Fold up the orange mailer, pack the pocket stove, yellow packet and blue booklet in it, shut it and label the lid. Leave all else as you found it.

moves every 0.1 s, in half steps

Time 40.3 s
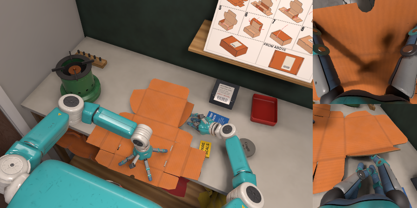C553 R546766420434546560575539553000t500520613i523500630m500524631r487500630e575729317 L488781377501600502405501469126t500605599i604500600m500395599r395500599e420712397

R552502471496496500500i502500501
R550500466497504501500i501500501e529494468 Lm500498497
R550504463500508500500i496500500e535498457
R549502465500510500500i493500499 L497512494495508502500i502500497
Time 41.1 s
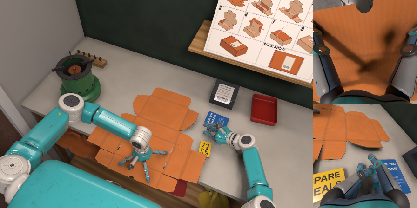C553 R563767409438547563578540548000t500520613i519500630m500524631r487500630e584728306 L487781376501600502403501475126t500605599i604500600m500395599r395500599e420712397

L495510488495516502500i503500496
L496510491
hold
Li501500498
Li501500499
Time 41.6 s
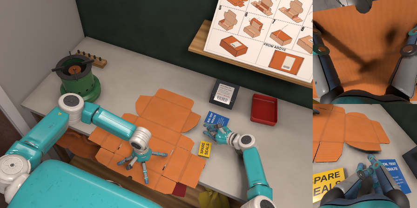C553 R563767409438547562578540548000t500520613i518500631m500524631r487500630e584728306 L487781375501600502402501480126t500605599i604500600m500395598r395500598e420712397

R498498504 L498510495500506500500m500499499
R493500512500498500500 L497510496512506495500
R490502515500496500500 L496508498525506488500r499500499
R493500510 L498506499531504485500i502500497
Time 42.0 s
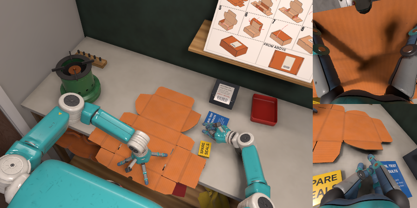C553 R562768411437547562577540549000t500520613i518500631m500524631r487500630e582728309 L487781375506599512402508481126t500605599i604500600m500396600r395500599e420711397

L497504501534504484500m500498497
L499502502535504482500i501500498
L501500503529502484500r498500497
L501500503516502491500
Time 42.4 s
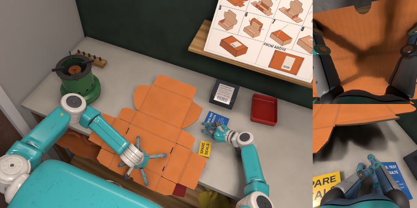C553 R561768411436547561577540549000t500520613i518500631m500524631r486500630e582728309 L487782376517592535404523486126t500605599i603500601m500396600r396500600e421712397

Li503500497r498500497
Li503500496m500498498r498500497
Li503500496
R492498502499500502500 Li502500498
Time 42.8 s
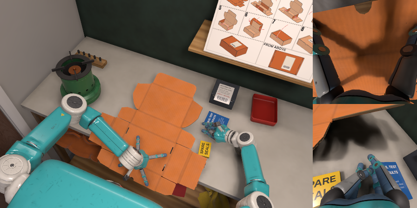C553 R561768411437547561577540549000t500520613i518500631m500524631r486500630e582728309 L487782377518591538404524487126t500605599i604500600m500396601r396500600e421712397

R467500514499498506500 Lm500498497r497500497
R445498525499494511500 Lm500497497r497500496
R437498527500494513500
R440496527500494513500 L500500500m500498498
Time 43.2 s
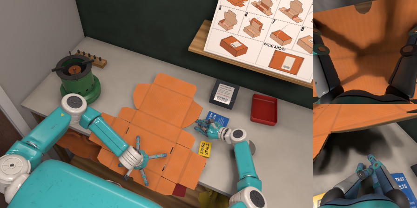C553 R552768416431543559573546551000t500520613i518500631m500524631r486500630e577731315 L487781377518591538404524487126t500605599i604500600m500396601r396500600e421712397

R445496525499496511500 Lr497500495
R448494524500496509500 L500500500497500501500m500498497
R452494522500496509500 L498500499485500508500m500497496r497500495
R458492518500496509500 L498498499473502512500r497500495
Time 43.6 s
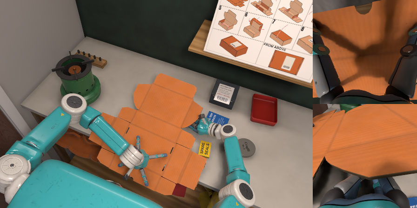C553 R540768421426537556567552553000t500520613i518500631m500524631r486500630e569732321 L487782376515593533403521486126t500605599i604500600m500396600r395500599e421711397

R476494510r501500499 L500498500467502514500
Rr496500501 L500500500466502516500
R500498500500500500500t500503497r495500501 L501500498465502518500m500498497
R500498500 L499504497464502517500e504504497
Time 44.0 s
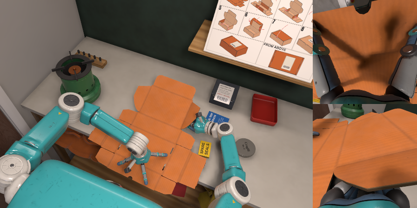C553 R537768422425536555565554554000t500520613i517500631m500524631r486500630e567732323 L487781376505599510402506482126t500605599i604500600m500395599r395500599e420711397

Rt500504497 L499510497464502517500m500498497
Rt500504497r501500499 L498514495468502517500m500498497
Rt500505496 L497516494478502511500
Rt500504496r496500501
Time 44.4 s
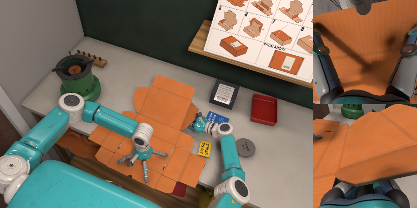C553 R537767422425535556565554554000t500521612i517500630m500525631r489500629e566732323 L487780375497600495402496482126t500605599i604500600m500395598r394500598e421711397

Rm500497499 Lr498500497
Ri502500500 L496522495485504506500
Rt500504496
Rt500505495r499500500
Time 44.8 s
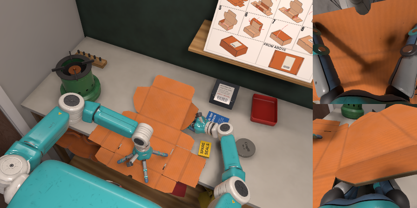C553 R537767422425536555565554554000t500522611i516500630m500525631r484500631e566732323 L487780375497600496402497482126t500605599i604500600m500395598r394500598e420711397

R496488498498498499500i502500501
R487464486489494499500t500505495i501500501e529476493 Lr499500498
R478442474482490499500i502500501r501500499e541460491
R473438470478488499500t500505495i502500500r496500501 Lm500499498
